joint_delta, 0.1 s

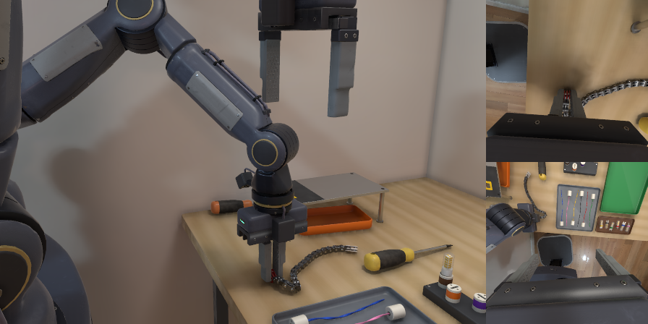R joints -21 10 -3 89 -19 88 19, 409 -195 342, 0 0 -100, 0 -100 0, 110. L joints -19 63 13 84 -39 50 -38, 483 -37 17, 0 0 -100, 100 -7 0, 12. Torso joints 508. Camera 106 -575 410, 49 82 -28, 86 -51 -1

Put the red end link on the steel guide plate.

L500500500500500500500488
